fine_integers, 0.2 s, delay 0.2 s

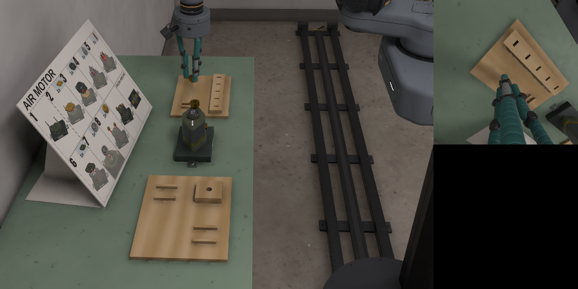R 620 -299 46, 3 -1 -100, -100 6 -3, 22. Base. Camera 457 1156 874, 5 -80 -60, -100 -5 -2
61997,-29885,4636,-21493,22722,-447,2178,0,0,0

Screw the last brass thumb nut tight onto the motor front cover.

61506,-24142,7223,-26636,16579,-292,1484,-3,-2,0
